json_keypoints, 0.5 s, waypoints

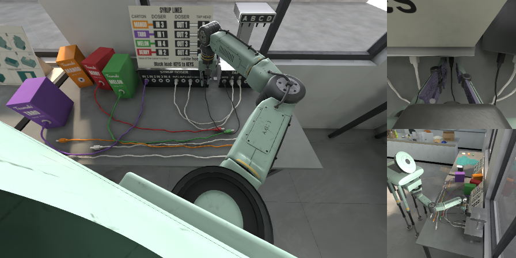R 821 224 76, 14 5 -99, 39 -92 1, 20. Base. Head 24 57. Camera 220 29 541, 50 22 -84, 41 -91 0
{"arm": {"points": [805.1, 217.5, 194.3, 813.7, 242.1, 75.4, 829.2, 205.2, 75.7]}, "base": [0.0, 0.0, 0.000], "head": [0.419, 0.993]}

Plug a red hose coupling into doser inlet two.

{"arm": {"points": [736.6, 160.3, 217.0, 744.1, 183.1, 97.7, 755.6, 144.8, 97.8]}, "base": [0.0, 0.4, 0.000], "head": [0.421, 0.991]}
